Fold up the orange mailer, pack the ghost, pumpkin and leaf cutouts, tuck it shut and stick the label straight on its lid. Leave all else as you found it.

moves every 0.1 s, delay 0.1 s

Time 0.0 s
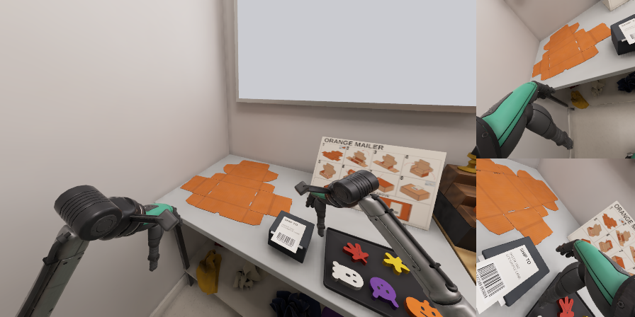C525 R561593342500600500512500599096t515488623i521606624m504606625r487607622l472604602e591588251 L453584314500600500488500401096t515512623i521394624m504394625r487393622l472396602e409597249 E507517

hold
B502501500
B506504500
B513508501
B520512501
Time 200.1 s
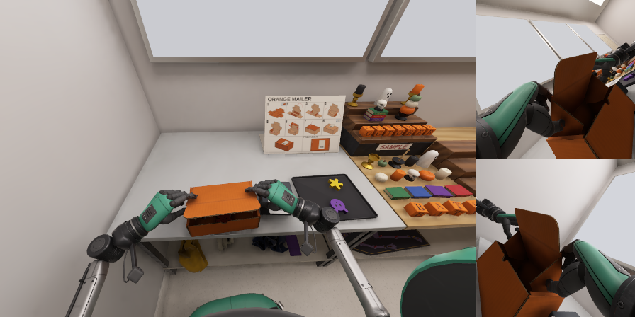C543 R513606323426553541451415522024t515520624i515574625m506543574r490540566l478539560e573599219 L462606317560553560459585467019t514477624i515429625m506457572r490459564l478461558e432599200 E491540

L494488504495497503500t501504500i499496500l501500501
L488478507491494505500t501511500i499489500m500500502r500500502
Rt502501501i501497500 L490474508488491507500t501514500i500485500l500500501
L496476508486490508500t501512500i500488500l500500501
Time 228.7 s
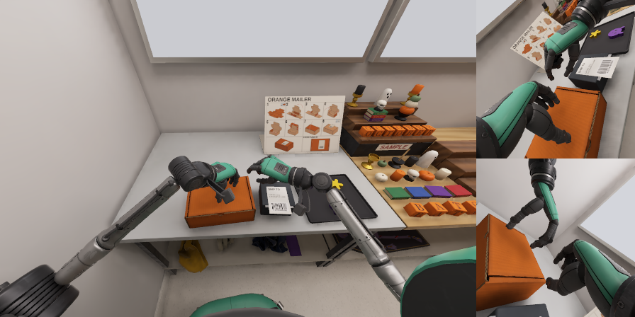C543 R517603340452576544432436536018t515524624i515570625m506543574r490540566l479539559e587595235 L490605333505599509437510423057t515500625i521428626m504428625r487427622l472425609e412584255 E491540

R515498471500518508500t500505499i500495499m500500499r500500499l500500499 L485499524498518503500t500489500
R515498472502518507500t499498500i499502500m500500501r500500501l500500501 L483499522498518502500t500488500
R514499474503518506500t500498500 L481498519498518502500t500487500
R512501475504517505500 L478498515499518502500t500498500
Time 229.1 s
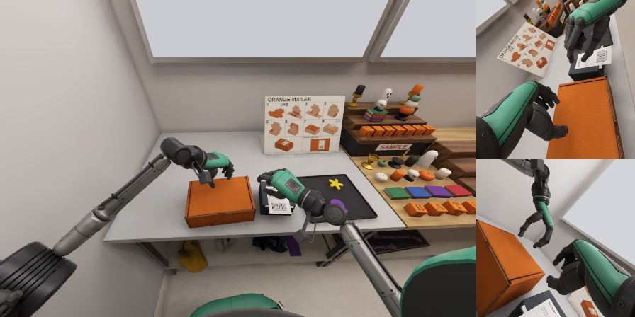C543 R523602329457570557451429550016t515525624i515569625m506543574r490540566l478539560e582593211 L483604342504600505419506441042t515485625i521428626m504428625r487427622l472425609e411577263 E491540

R511502476504517504500 L476497511499518502500t500494499i500503499m500502499
R509503480504515503500e492483463 L477497507498516502500t500497500i500499500m500499500
R507502485505513503500e521480483 L480498506498513502500t500495500i500501500m500501500
R506505487505512503500e558472507 L482499506499512502500t500492499i500503500m500501500
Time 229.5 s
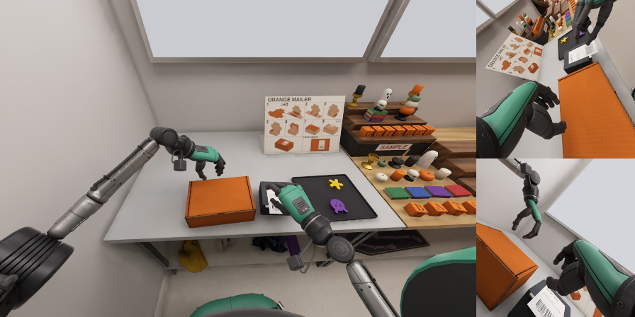C543 R528602321467564570466423555017t515524624i515569625m506543574r490540566l478539560e582586197 L474603346502600502408503461037t515481624i521428625m504428625r487427622l472425609e410572267 E491540

R509510484505513503500 L479498507499514503500t500498500i500499500m500499500
R511514482505516503500 L476497507498516503500i500498500m500499500
R509513481507517503500 L478497506498515502500
R508515481507518503500e491501491 L483498504499511501500
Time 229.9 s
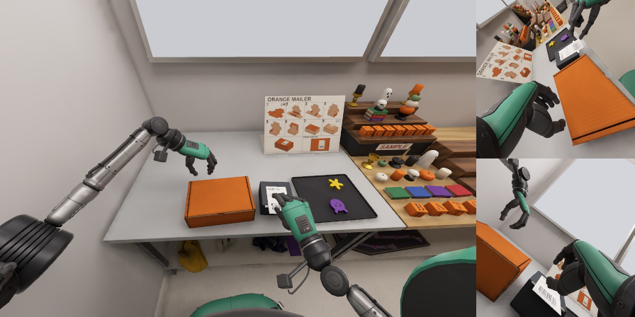C543 R532607314481557580482418554017t515524624i515569625m506543574r490540566l478539560e596577198 L464602348499600500402499481035t515478624i521428625m504428625r487427622l472425609e410568270 E491540

R508517482507518503500e487506493 L490499502499506501500
R508519484507518503500
R507516488506515503500
R505512492504511502500
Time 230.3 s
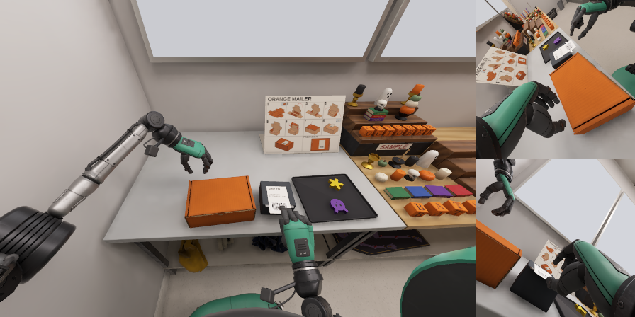C543 R536614308499549587498413549017t515524624i515569625m506543574r490540566l478539560e590580195 L462602348499600499401498487035t515478624i521428625m504428625r487427622l472425609e411566272 E491540

R503507495502506501500
hold
R500500500
hold
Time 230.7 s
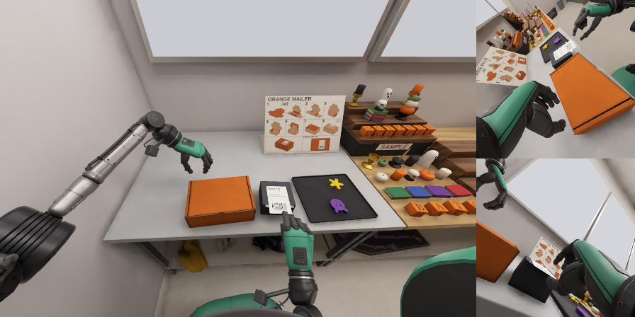C543 R537616307503547588502412547017t515524624i515569625m506543574r490540566l478539560e587581194 L462602348498600499401498486035t515478624i521428625m504428625r487427622l472425609e411566272 E491540

R500500501
R500504505
R500508510
R500509513
R500508514500499500500
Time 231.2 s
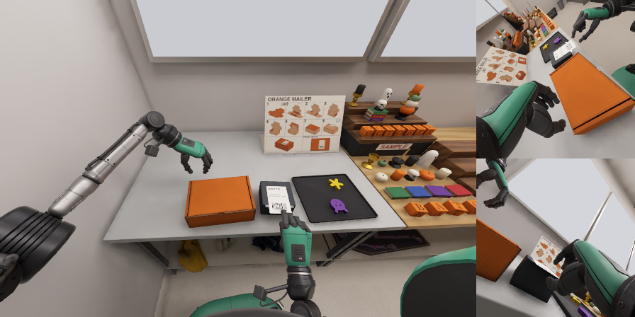C543 R537618310503547588502412547017t515524624i515569625m506543574r490540566l478539560e586584197 L462602348498600499401498486035t515478624i521428625m504428625r487427622l472425609e411566272 E491540

R500506515
R501503516
R501501513
R500500510
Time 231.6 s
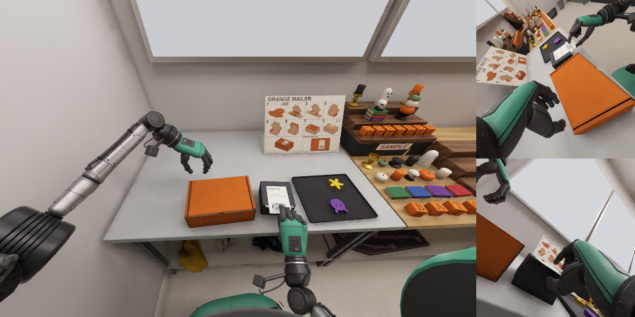C543 R537620317502547588501412547017t515524624i515569625m506543574r490540566l478539560e585587201 L462602348498600499401498486035t515478624i521428625m504428625r487427622l472425609e411566272 E491540

hold
R500500502
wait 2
Rt500501500i500499500
Rt500504500i500496500
hold
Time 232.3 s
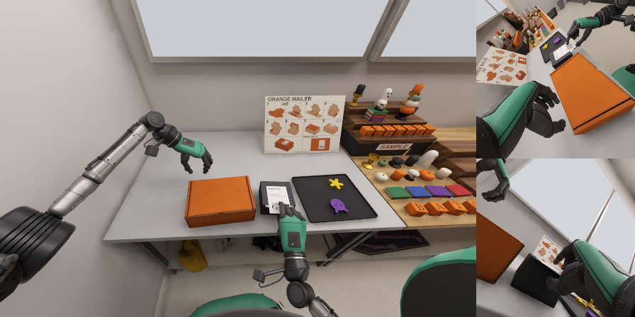C543 R537620318502547588501412547017t515525624i515569625m506543574r490540566l478539560e584588201 L462602348498600499401498486035t515478624i521428625m504428625r487427622l472425609e411566272 E491540

Rt500504500i500496500
Rt500503500i500496500
Rt500503500i500496500
Rt499503500i500496500
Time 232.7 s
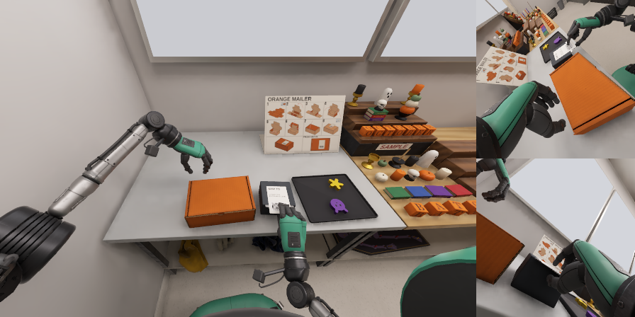C543 R537620318502547588501412547010t515529624i515564625m506543574r490540566l478539560e584587201 L462602348498600499401498486035t515478624i521428625m504428625r487427622l472425609e411566272 E491540

Rt500503500i501496500
Rt500503500i501496500
Rt500503500i500496500
Rt500503500i500496500
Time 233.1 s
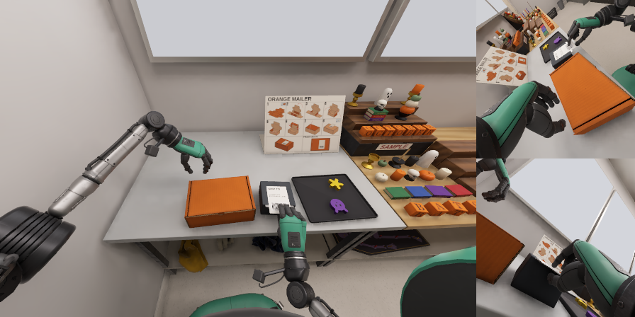C543 R537620318502547588501412547004t515533624i516559625m506543574r490540566l478539560e584587201 L462602348498600499401498486035t515478624i521428625m504428625r487427622l472425609e411566272 E491540

Rt500503500i500496500
Rt500504500i501495500
Ri500501500
Rt500504500
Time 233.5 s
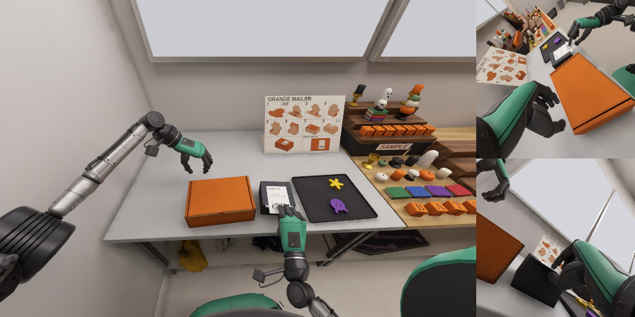C543 R537620318502547588501412547000t515537624i516556626m506543574r490540566l478539560e584587201 L462602348498600499401498486035t515478624i521428625m504428625r487427622l472425609e411566272 E491540

Rt500504500i500501499
hold
Rt500504500
Rt500502499i500497499r500500499
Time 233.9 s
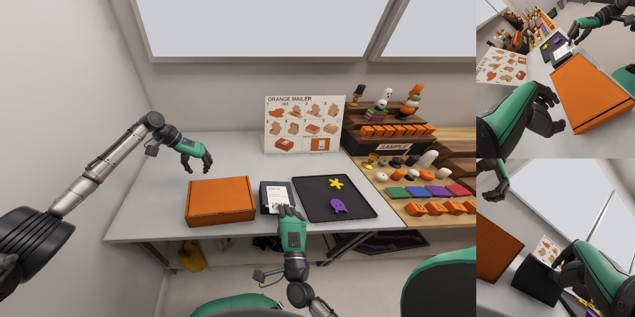C543 R537620318502547588501412547000t515540624i516558625m506543574r490540566l478539560e584587201 L462602348498600499401498486035t515478624i521428625m504428625r487427622l472425609e411566272 E491540

Rt500505498i501492498m500500498r500500498l501500498
Rt501509496i502488496m500500497r500500497
Rm500500497r500500497l501500497
Rm500500497r500500497
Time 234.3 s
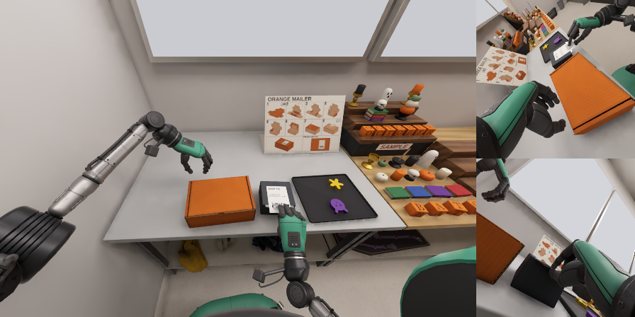C543 R537620318502547588501412547000t516543623i516556625m506544572r490540564l479539558e584588201 L462602348498600499401498486035t515478624i521428625m504428625r487427622l472425609e411566272 E491540

Rm500500497r500500497l501500497
Rm500500497r500500497
Rm500500497r500500497l500500498
R500498499m500500497r500500497l500500498
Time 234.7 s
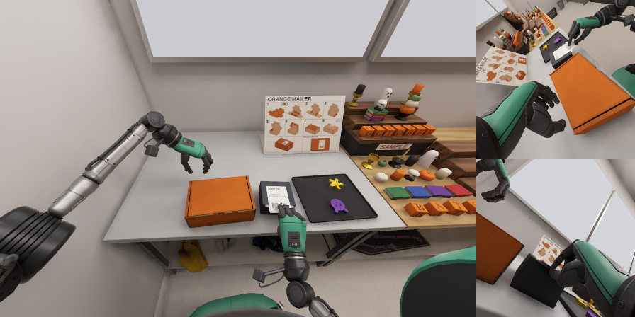C543 R537620318502547588501412547000t516543623i516556625m506544569r490540561l479539555e584588201 L462602348498600499401498486035t515478624i521428625m504428625r487427622l472425609e411566272 E491540

R500495499m500500497l500500498
R500489497t500507498m500500497r500501498l500501498 L500499500
R500483495m500500497r500501498
R500480492l500501499
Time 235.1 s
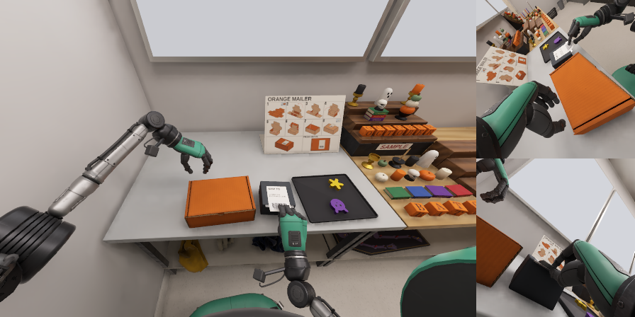C543 R537617317502547588501412547000t516544623i517555625m506544565r490540558l479540553e585586199 L462602348498600499401498486035t515478624i521428625m504428625r487427622l472425609e411566272 E491540

R500480492m500501498r500501499l500501499e504492492
R500481493e504492493
R500480495e502492492
R499472504t501507497r499501499l500501499e495497493
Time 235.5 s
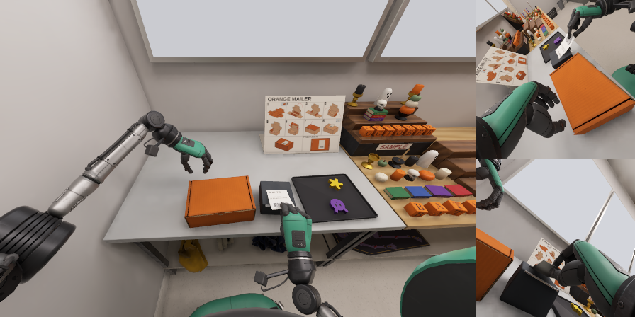C543 R537609314502547588501412547000t515544623i517555625m506545563r490541557l478541551e586583195 L462601349498600499401498486035t515478624i521428625m504428625r487427622l472425609e411566272 E491540

R495463514501501500500e486505496
R487461515501500500500e478509497
R478465508e474509496
R467478499500498500500e475509499
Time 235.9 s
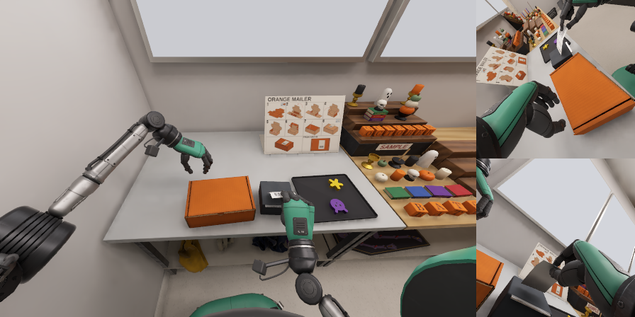C543 R533595319502547588501412547000t515544623i517555624m506545563r490542556l478542551e578585194 L462602349498600499401498486035t515478624i521428625m504428625r487427622l472425609e411566272 E491540

R458491495500498500500e485513509
R454498504501497500500e487520524
R455500516e487526538
R455500523500497501500e487527547
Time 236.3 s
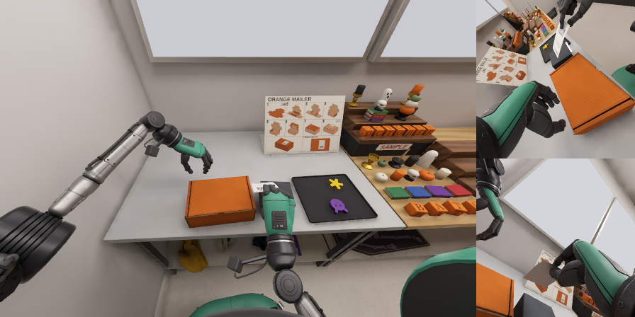C543 R516591319500546589500411546000t515544623i517555624m506545563r490542556l478542551e571593202 L462602349498600499401498486035t515478624i521428625m504428625r487427622l472425609e411566272 E491540

R455500524e488524553
R455499524500497501500e487519556
R456499523500497500500e487514556
R463499519e488508547
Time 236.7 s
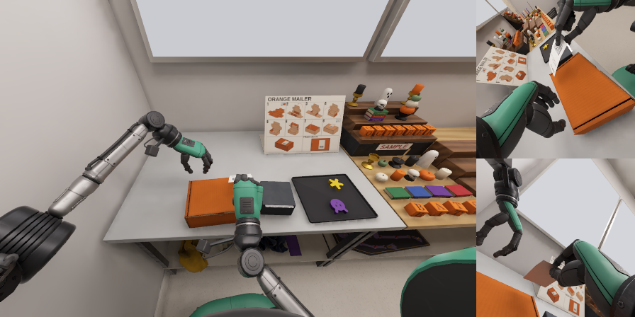C543 R498591329497546589499411546000t516544623i517555624m506545563r490542556l478542551e565601224 L462602349498600499401498486035t515478624i521428625m504428625r487427622l472425609e411566272 E491540

R473499514499498500500e490504535
R485499508e495502519
hold
hold
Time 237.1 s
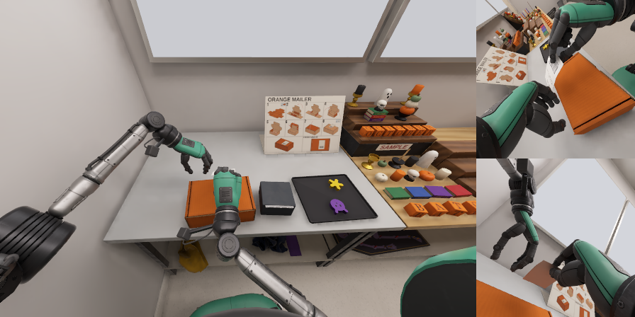C543 R488592335496547588497412547000t516544623i517555624m506545563r490542556l478542551e562603234 L462602348498600499401498486035t515478624i521428625m504428625r487427622l472425609e411566272 E491540

hold
R500509498e507499505
R500518497500499500500 L501500500
R500522495 L506501498
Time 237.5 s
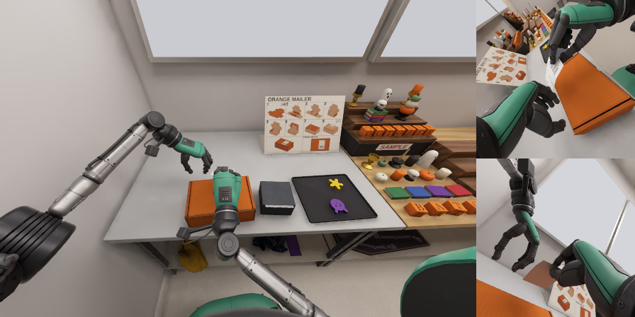C543 R488594334495547588497412547000t516544623i517555624m506545563r490542556l478542551e564602235 L462602349498600499401498486035t515478624i521428625m504428625r487427622l472425609e411566272 E491540

R501521492498499500500 L512502495
R501519489497500500500 L515502493501501500500
R502518488495500500500 L515502493
R502517488492500500500 L515502494
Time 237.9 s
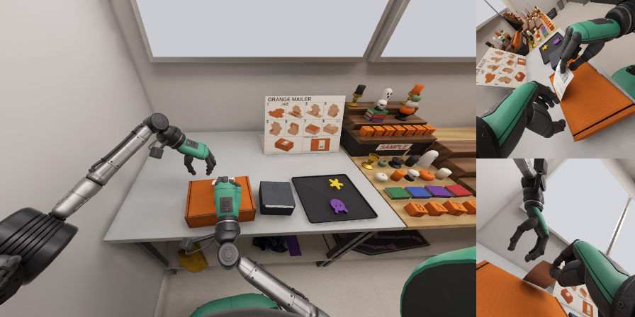C543 R488603331495549587497413549000t516544623i517555624m506545563r490542556l478542551e566602233 L467603347498600500401498487035t515478624i521428625m504428625r487427622l472425609e412568271 E491540

R502516489489500500500 L515502495
R501513490489500499500e501499493 L515502494
R501509493491500499500e502500499 L514502494
R501504496494500499500e502500501
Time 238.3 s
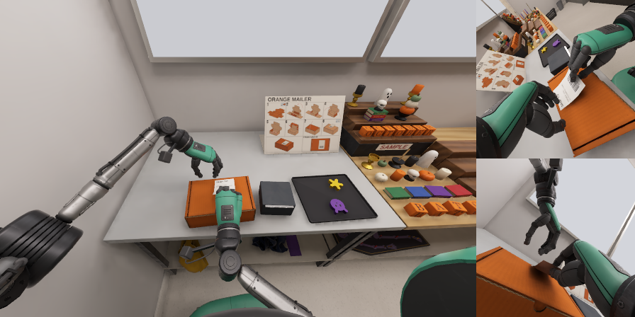C543 R489609326495561579496421561000t516544623i517555624m506545563r490542556l478542551e567602229 L473604344498600500401498487035t515478624i521428625m504428625r487427622l472425609e414569271 E491540

L503501499
hold
hold
L502500499
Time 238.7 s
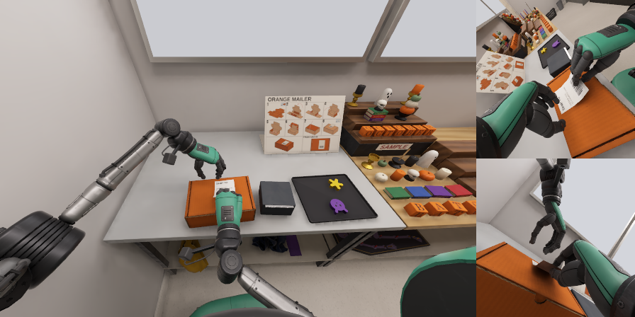C543 R489610325495564577496423564000t516544623i517555624m506545563r490542556l478542551e567602229 L475604344498600500401498487035t515478624i521428625m504428625r487427622l472425609e414570271 E491540

L509505500
L517510500
L521513500
Rt502507498i501491497r500501500 L521514500
